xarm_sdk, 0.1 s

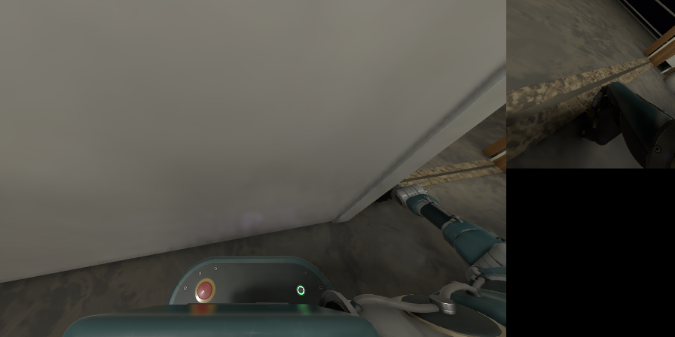R 486 -601 0, 7 6 -100, 68 -73 0, 11, tips 17 28 107, 17 65 107, 6 44 74, -10 40 66, -22 39 60. Base. Head 0 54. Camera 124 -3 726, 59 0 -81, 0 -100 0
arm.set_servo_cartesian([486.2, -601.0, 0.3, 179.9, -5.4, 43.2])
arm.set_gripper_position(97)
arm.move_thumb(17.2, 28.3, 106.5)
arm.move_index(17.5, 65.0, 107.5)
arm.move_middle(6.2, 43.6, 73.9)
arm.move_ring(-9.7, 40.2, 66.0)
arm.move_little(-21.7, 38.7, 59.5)
base.move(0.0, 0.0, 0.0)
head.move(-0.1, 53.9)

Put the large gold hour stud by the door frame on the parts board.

arm.set_servo_cartesian([486.4, -600.3, -0.8, 179.9, -5.4, 43.2])
arm.set_gripper_position(69)
arm.move_thumb(17.2, 29.8, 106.5)
arm.move_index(17.5, 60.0, 107.5)
arm.move_middle(6.2, 43.6, 73.6)
arm.move_ring(-9.8, 40.2, 66.1)
arm.move_little(-21.6, 38.7, 59.5)
base.move(-0.1, 0.0, 0.0)
